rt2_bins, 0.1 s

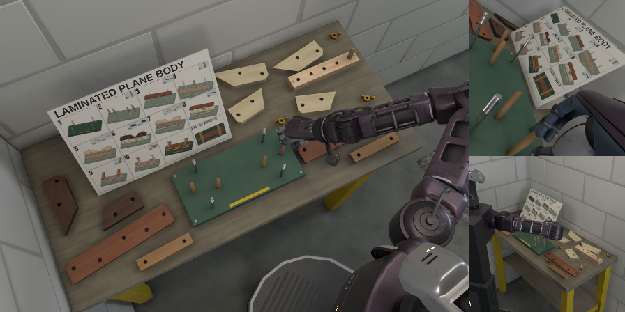R 374 -319 106, 15 4 -99, 97 18 16, 11, tips 13 27 105, 19 48 103, 5 52 105, -8 34 55, -18 32 50. Base. Camera 297 146 1177, 16 -31 -94, -87 -49 1

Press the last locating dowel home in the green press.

0 129 128 134 128 128 128 206 128 128 128 129 129 128 128 128 128 128 128 128 128 128 128 128 128 128
